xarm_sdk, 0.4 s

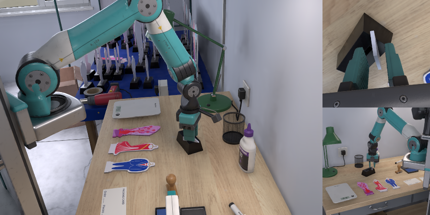R 623 -314 70, 0 0 -100, -93 -38 0, 27. Camera -86 -912 686, 61 64 -47, 69 -72 -7
arm.set_servo_cartesian([622.8, -313.8, 70.5, 180.0, -0.1, -67.8])
arm.set_gripper_position(241)

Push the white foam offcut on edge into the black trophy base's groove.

arm.set_servo_cartesian([622.8, -313.8, 70.4, 180.0, -0.1, -67.8])
arm.set_gripper_position(169)
